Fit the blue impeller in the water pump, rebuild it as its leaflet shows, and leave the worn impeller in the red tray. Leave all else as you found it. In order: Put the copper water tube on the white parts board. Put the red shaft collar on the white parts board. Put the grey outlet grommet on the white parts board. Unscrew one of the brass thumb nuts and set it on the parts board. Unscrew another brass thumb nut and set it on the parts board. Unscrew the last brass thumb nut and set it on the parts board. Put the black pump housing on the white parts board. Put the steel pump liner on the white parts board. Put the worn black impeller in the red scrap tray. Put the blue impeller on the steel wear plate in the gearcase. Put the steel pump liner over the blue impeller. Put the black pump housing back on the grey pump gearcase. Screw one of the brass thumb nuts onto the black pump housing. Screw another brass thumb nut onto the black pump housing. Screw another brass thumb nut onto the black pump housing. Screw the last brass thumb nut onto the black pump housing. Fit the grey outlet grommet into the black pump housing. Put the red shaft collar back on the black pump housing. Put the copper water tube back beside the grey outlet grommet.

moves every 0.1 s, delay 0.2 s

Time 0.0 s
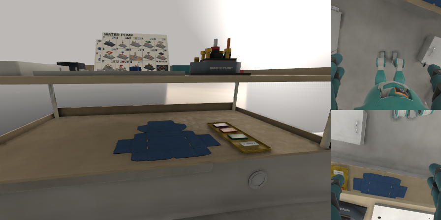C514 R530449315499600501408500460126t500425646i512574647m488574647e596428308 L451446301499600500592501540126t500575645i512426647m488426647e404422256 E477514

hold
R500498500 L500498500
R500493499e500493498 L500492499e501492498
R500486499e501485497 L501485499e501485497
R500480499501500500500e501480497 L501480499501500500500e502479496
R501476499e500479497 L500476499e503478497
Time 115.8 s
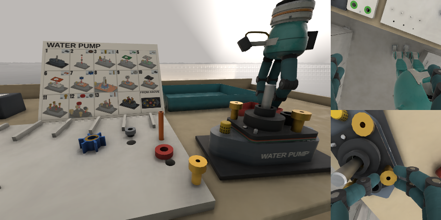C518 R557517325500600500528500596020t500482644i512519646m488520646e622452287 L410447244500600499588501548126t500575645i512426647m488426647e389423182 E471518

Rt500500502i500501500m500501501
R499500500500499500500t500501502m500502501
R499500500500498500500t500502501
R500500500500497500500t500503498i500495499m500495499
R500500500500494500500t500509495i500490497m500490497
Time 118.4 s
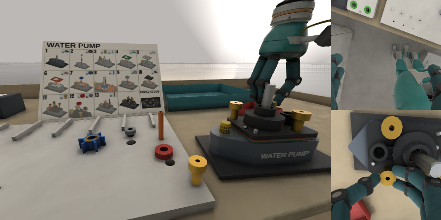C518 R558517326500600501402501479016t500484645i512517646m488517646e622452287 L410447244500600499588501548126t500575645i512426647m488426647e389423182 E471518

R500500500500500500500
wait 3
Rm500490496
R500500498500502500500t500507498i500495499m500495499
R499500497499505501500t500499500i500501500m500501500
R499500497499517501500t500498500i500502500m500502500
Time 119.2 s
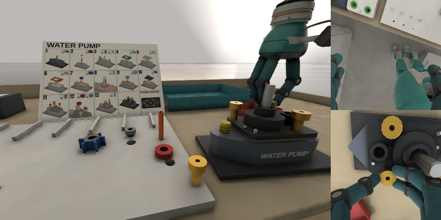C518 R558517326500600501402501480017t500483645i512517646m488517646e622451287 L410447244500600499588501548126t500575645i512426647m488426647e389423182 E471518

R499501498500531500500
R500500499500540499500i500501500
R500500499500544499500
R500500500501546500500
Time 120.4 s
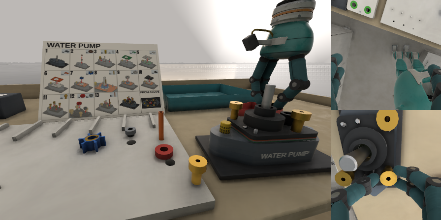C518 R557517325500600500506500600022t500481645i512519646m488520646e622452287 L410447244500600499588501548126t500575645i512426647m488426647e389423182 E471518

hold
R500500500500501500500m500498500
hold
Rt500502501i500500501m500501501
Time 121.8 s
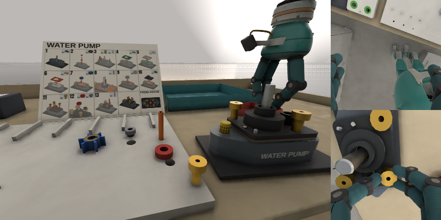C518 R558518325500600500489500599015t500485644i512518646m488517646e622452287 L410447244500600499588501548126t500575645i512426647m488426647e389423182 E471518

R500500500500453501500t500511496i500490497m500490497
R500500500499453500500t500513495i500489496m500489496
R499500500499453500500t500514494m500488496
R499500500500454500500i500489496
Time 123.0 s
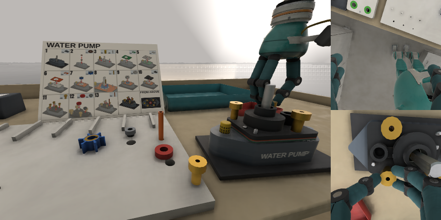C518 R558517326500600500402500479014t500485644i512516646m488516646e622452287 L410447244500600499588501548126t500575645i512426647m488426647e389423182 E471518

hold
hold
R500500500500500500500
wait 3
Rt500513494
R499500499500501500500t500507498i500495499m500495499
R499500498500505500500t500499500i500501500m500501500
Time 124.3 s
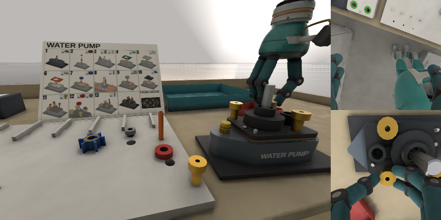C518 R558517326500600500400500497019t500482645i512518646m488519646e622452287 L410447244500600499588501548126t500575645i512426647m488426647e389423182 E471518

R500500499501546500500t500501499
R500500499501547500500
R500500500500547500500m500499499
R500500500500546500500
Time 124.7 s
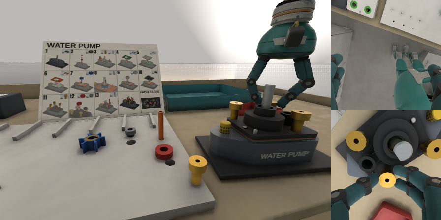C518 R558518325500600500415500553021t500482644i512519646m488520646e622452287 L410447244500600499588501548126t500575645i512426647m488426647e389423182 E471518

R500500500500547499500
R499500499500547499500
R499500499501547500500m500498499
R500500500501543500500
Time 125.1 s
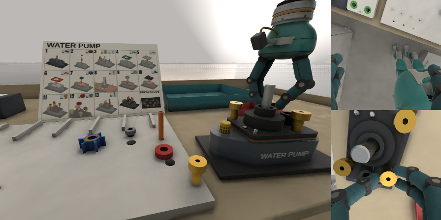C518 R558518325500600500470500596021t500482644i512519646m488521646e622452287 L410447244500600499588501548126t500575645i512426647m488426647e389423182 E471518

R500500500500527500500m500498500
R499500500500509500500
Ri500499499
R500500499500500500500
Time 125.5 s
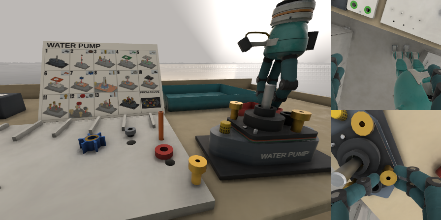C518 R557518325500600500529500596021t500482644i512520646m488520646e622452287 L410447244500600499588501548126t500575645i512426647m488426647e389423182 E471518

Rt500501501i500496500m500501500
R500500500500499500500i500499500m500499500
R500500500500498500500t500506498i500494498m500494498
R500500500500497500500t500508497i500492498m500492498
R500500499500495500500t500506497i500494498m500494498
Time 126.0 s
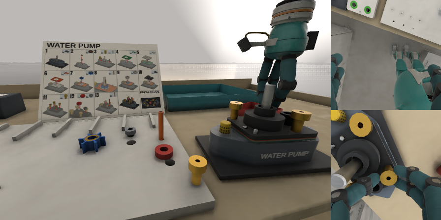C518 R557518325500600500529500596020t500483645i512519646m488520646e622452287 L410447244500600499588501548126t500575645i512426647m488426647e389423182 E471518

R500499499500484500500t500507497i500493498
R500499499499472500500t500508497i500492497m500493498
R500499500499462500500t500510496i500490497m500491498
R500500500500456501500t500511495i500489496m500490497
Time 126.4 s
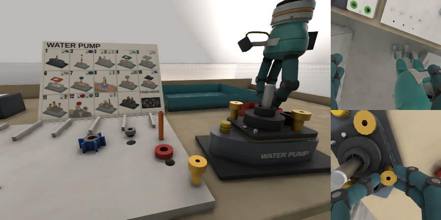C518 R558518325500600500517500599017t500484644i512519646m488519646e622452287 L410447244500600499588501548126t500575645i512426647m488426647e389423182 E471518

R500500500500453501500t500512495m500489497
R500499499499453500500t500514494i500488496m500488496
R500499499499453500500
R499500499499453501500t500513495
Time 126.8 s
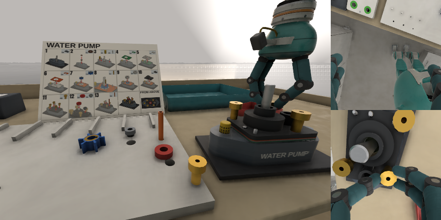C518 R558518325500600501455500589016t500484644i512517646m488518646e622452287 L410447244500600499588501548126t500575645i512426647m488426647e389423182 E471518

R499499499499453501500
R499499499499453500500
R499500499500453500500
R499500499500456500500e499497500
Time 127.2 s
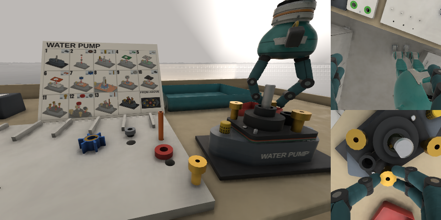C518 R558517325500600500405500530016t500484644i512516646m488518646e622452287 L410447244500600499588501548126t500575645i512426647m488426647e389423181 E471518

R499500498499473500500
R499500498499490500500
Rt500515494i500491497
hold
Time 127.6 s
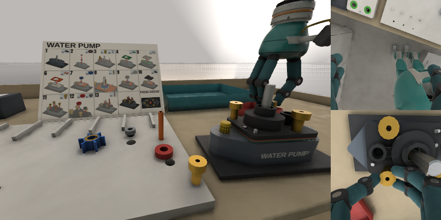C518 R558517326500600500402500481016t500484645i512516646m488517646e622452287 L410447244500600499588501548126t500575645i512426647m488426647e389423182 E471518

R500500499500500500500
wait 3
R499500498500501500500t500513495i500492497m500491497
R499500498500505500500t500505498i500497499m500496499
R499500497499518500500t500499500i500501500m500501500
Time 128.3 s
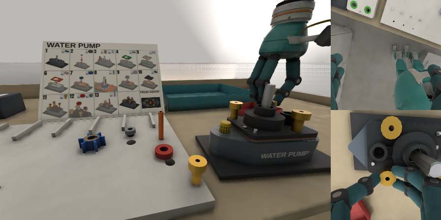C518 R558517326500600500402500479016t500484645i512516646m488517646e622452287 L410447244500600499588501548126t500575645i512426647m488426647e389423182 E471518

R500500497500531500500t500498500i500502500m500502500
R500500498500540500500
R500500499500545500500i500502500
R500500500500547500500
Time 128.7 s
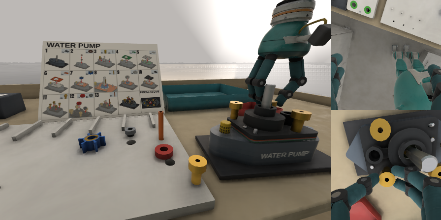C518 R558517325500600500401500512020t500481645i512517646m488520646e622451287 L410447244500600499588501548126t500575645i512426647m488426647e389423182 E471518

R500500500501547500500
R500500499501546499500
R500500499500547499500
R499500500500547500500m500498499
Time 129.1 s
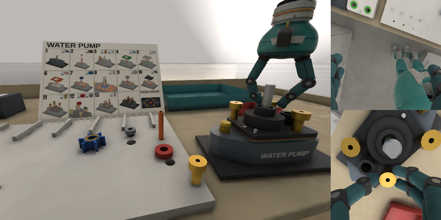C518 R558517325500600500432500574021t500481645i512518646m488520646e622451287 L410447244500600499588501548126t500575645i512426647m488426647e389423182 E471518

R499500500500547500500
R500500499500547500500
R500500499501543500500
R500500500501527499500
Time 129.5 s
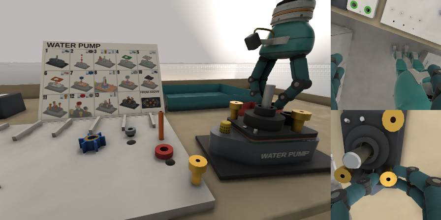C518 R558517325500600500488500599021t500481645i512519646m488521646e622452287 L410447244500600499588501548126t500575645i512426647m488426647e389423182 E471518

R500500500i500499500m500498500
hold
hold
R500500499500499501500i500500501m500501500
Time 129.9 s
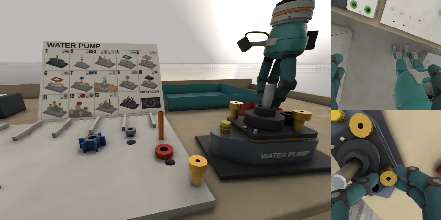C518 R557517325500600500530500596021t500481645i512519646m488520645e622452287 L410447244500600499588501548126t500575645i512426647m488426647e389423182 E471518

R500500499500498501500t500505498i500496499m500497499
R501500500500497500500t500511496i500491497m500492498
R501500500500495500500t500515494i500487495m500488496
R500500500499484500500i500488496
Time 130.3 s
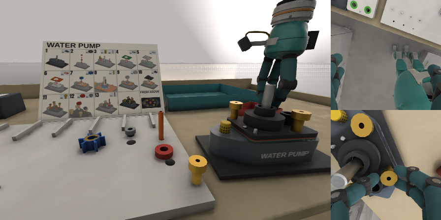C518 R557517325500600500527500596018t500484644i512519646m488519646e622452287 L410447244500600499588501548126t500575645i512426647m488426647e389423182 E471518

R501500499499472500500t500510496i500490497m500492498
R501499500500462500500t500507498i500492498m500494499
R500500500500456500500
R500500500500454501500
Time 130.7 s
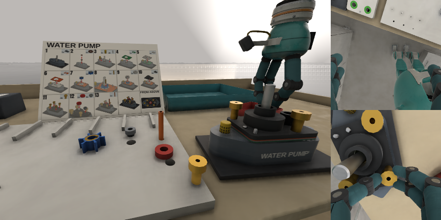C518 R558517325500600500497500600015t500486643i512518646m488518645e622452287 L410447244500600499588501548126t500575645i512426647m488426647e389423182 E471518

R500500500499454501500t500509496i500492497m500493497
R500500500499453500500t500511496i500490497m500491497
R500500500500453500500t500512495i500489497m500490497
R499500500500453501500t500513494i500489496m500490496
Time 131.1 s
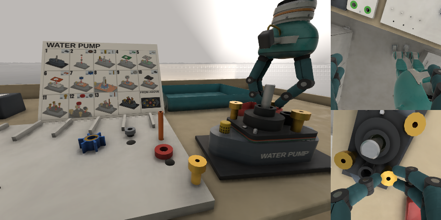C518 R558517325500600500440500580015t500485644i512518646m488518646e622452287 L410447244500600499588501548126t500575645i512426647m488426647e389423182 E471518

R499500499499453501500
R499500499499453500500
R499500499500457500500
R498500498500473500500
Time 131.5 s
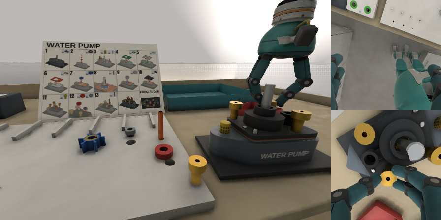C518 R558517325500600500402500521014t500485644i512517646m488517645e622452286 L410447244500600499588501548126t500575645i512426647m488426647e389423182 E471518

R499500498499490500500e500498500
hold
hold
hold
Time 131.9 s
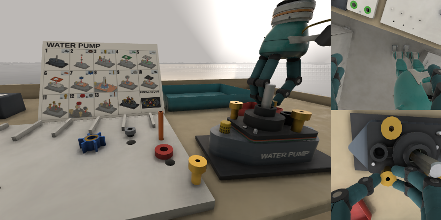C518 R558517326500600500402500479014t500485644i512516646m488517645e622452287 L410447244500600499588501548126t500575645i512426647m488426647e389423182 E471518

R500500499500500500500
hold
hold
hold
R500500500500500500500
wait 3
Ri500491497m500491497
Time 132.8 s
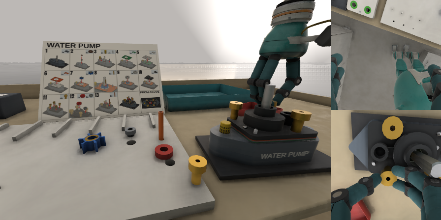C518 R558517326500600500402500479014t500485644i512517646m488517645e622452287 L410447244500600499588501548126t500575645i512426647m488426647e389423182 E471518

R499500498500502500500t500506498i500496499m500496499
R499500497500505500500t500499500i500501500m500501500
R499500497500517500500t500499500i500502500m500502500
R499500498500531500500t500499500
R499500498500540500500
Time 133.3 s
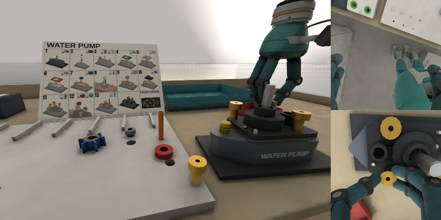C518 R558517326500600500401500486017t500483644i512517646m488518646e622452287 L410447244500600499588501548126t500575645i512426647m488426647e389423182 E471518

R499500499500544500500
R500500500500546500500
R500500500501547500500t500501499m500498499
R500500499501547500500
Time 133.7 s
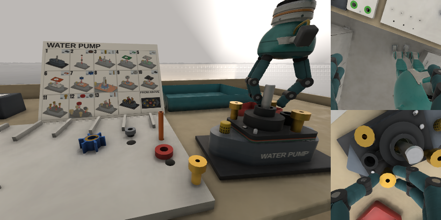C518 R558517325500600500411500545020t500482644i512519646m488521646e622452287 L410447244500600499588501548126t500575645i512426647m488426647e389423182 E471518

R500500499500547500500t500501499m500497499
R500500500500547499500
R499500500500546499500i500499500
R499500499500547500500
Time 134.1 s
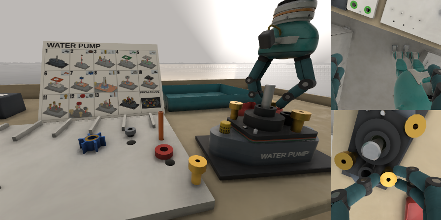C518 R558517325499600500454500589020t500483644i512519646m488521645e622451286 L410447244500600499588501548126t500575645i512426647m488426647e389423182 E471518

R500500499500544500500m500497500
R500500500500527500500t500500501
hold
Ri500498499
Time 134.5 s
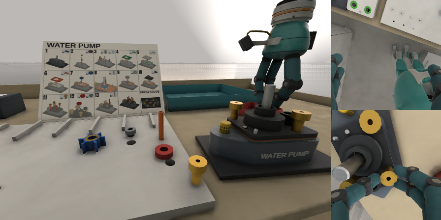C518 R557517325500600500522500598019t500483643i512519646m488519645e622452287 L410447244500600499588501548126t500575645i512426647m488426647e389423182 E471518

Rt500501500
Rt500501501i500501500m500501501
Rt500503499i500497499m500497500
R501500499500498499500t500509497i500491498m500492498
R501500499500497499500t500514494i500487496m500488496
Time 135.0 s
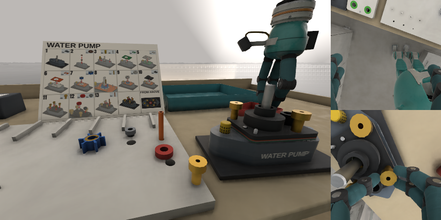C518 R557517325500600500529500596019t500483645i512520646m488519646e622452287 L410447244500600499588501548126t500575645i512426647m488426647e389423182 E471518

R500500499500495500500
R501500499500484500500t500514494i500487496m500488496
R501500499500472500500t500511496i500489497m500491497
R501500499500462500500t500509496i500490497m500492497
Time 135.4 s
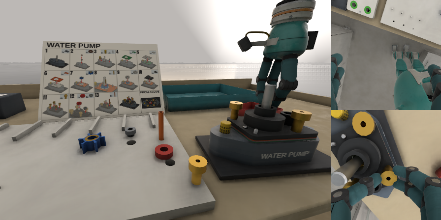C518 R558517325500600500517500599015t500486644i512518646m488517646e622452287 L410447244500600499588501548126t500575645i512426647m488426647e389423182 E471518

R501500500499456501500t500511496i500488497m500491497
R501500500499454501500t500512495i500487496m500489497
R500500500500453500500t500513494m500488496
R500500500500453500500
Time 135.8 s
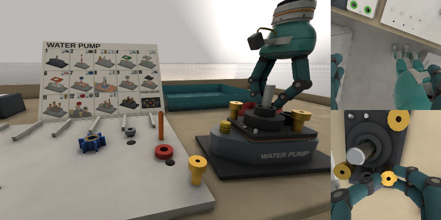C518 R558517325500600500455500589015t500486644i512518646m488517646e622452286 L410447244500600499588501548126t500575645i512426647m488426647e389423182 E471518

R500500500499453500500
R499500499499454500500
R499500499499454500500
R499500499499453501500
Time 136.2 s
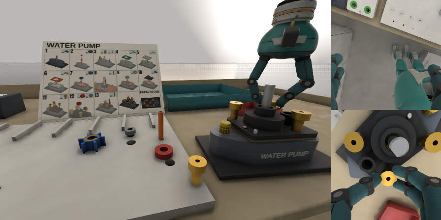C518 R558517325500600500408500539015t500485644i512517646m488517646e622452287 L410447244500600499588501548126t500575645i512426647m488426647e389423182 E471518

R499500499499456501500e499497500
R499500498500473500500
R499500498500491500500
hold
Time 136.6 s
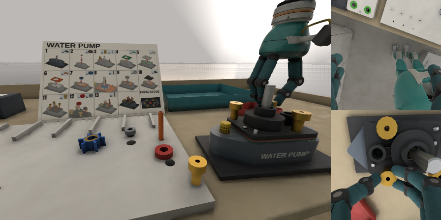C518 R558517326500600500402500481015t500485644i512516646m488516646e622451286 L410447244500600499588501548126t500575645i512426647m488426647e389423181 E471518

hold
R500500499500500500500
hold
hold
hold
R500500500500500500500
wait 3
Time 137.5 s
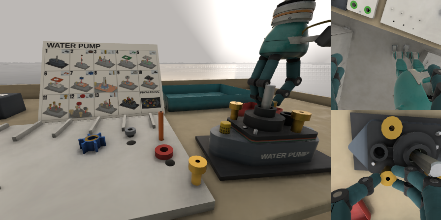C518 R558517326500600500402500479014t500485644i512516646m488516646e622452286 L410447244500600499588501548126t500575645i512426647m488426647e389423182 E471518

Rm500490497
R500500498500501500500t500507497i500495498m500495498
R499500497500505500500t500499500i500501500m500501500
R499500497499517500500t500498500i500502500m500502500
R499500497500530500500t500498500i500503500m500502500
R500500498500540499500i500502500
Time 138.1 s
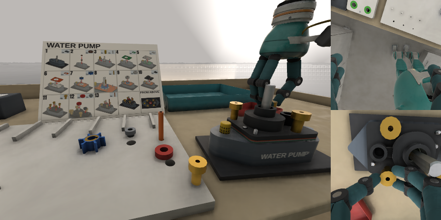C518 R558517326500600501402500483016t500484645i512517646m488517646e622451286 L410447244500600499588501548126t500575645i512426647m488426647e389423181 E471518

R500500499500545499500
R500500500500546500500
R500500500501547500500
R500500500501547500500
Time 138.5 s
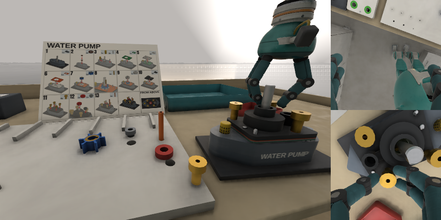C518 R558517325500600500407500538021t500482645i512519646m488521646e622452287 L410447244500600499588501548126t500575645i512426647m488426647e389423182 E471518

R499500499500546500500m500498499
R500500499500546499500
R500500500500547499500m500497499
R499500500501547500500m500497499
